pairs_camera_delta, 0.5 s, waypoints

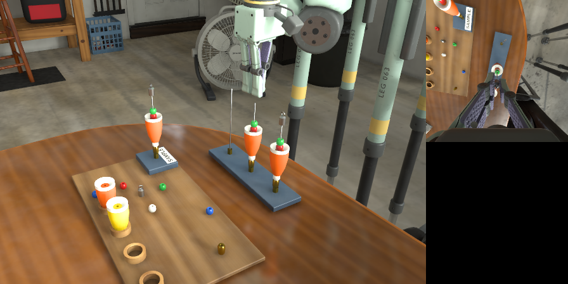R 83 -111 773, -1 87 49, 74 -32 59, 9. Base. Camera 1258, 1 -87 -49

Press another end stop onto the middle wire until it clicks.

position x=+1 y=+18 z=+10 rotation rx=+0.0 ry=-0.1 rz=+0.0 grip=-8 | base forward=+0 left=+0 turn_left=+0.0
